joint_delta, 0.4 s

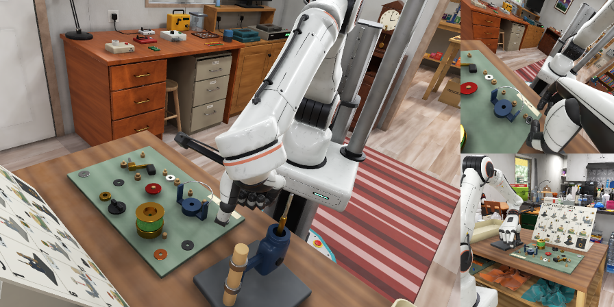R joints 0 27 92 -48 121 142, 517 -66 43, 1 -12 -99, -100 -1 -1, 14, tips 24 41 155, 24 92 156, 9 62 105, -14 57 94, -30 56 85. Torso joints 440. Base. Camera 1015 96 520, -79 -30 -53, -43 89 15

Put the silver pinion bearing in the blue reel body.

R505528513527443533501t500500500i500500500m500500500r500500500l500500500 B500500500
